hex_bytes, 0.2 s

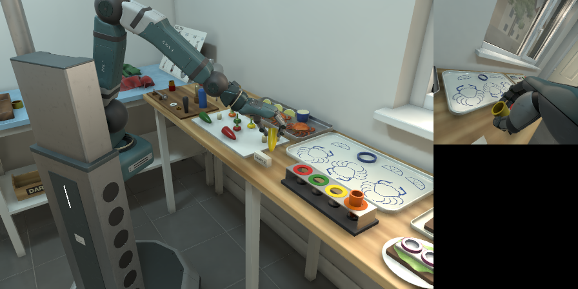R 157 474 974, 34 93 16, 86 -24 -45, 28, tips 15 24 125, 24 67 126, 6 68 125. Base. Camera 605, -2 46 89, 100 4 0

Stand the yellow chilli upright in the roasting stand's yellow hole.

75F9177FE77A8DD967DC7800800800800800800800800800800800800
